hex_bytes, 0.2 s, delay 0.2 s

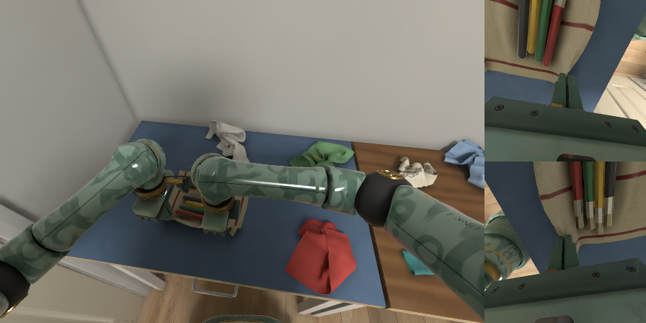R -50 544 217, 0 100 -5, 17 5 98, 2. L -197 537 245, -1 100 -6, -16 -6 -98, 2. Base. Head 0 52. Camera 1384, 0 79 62, 100 0 0

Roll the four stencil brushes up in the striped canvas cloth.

80187D7DB84C7F27FFF7A7FB7737DE7B48037E5F7C800800800800800
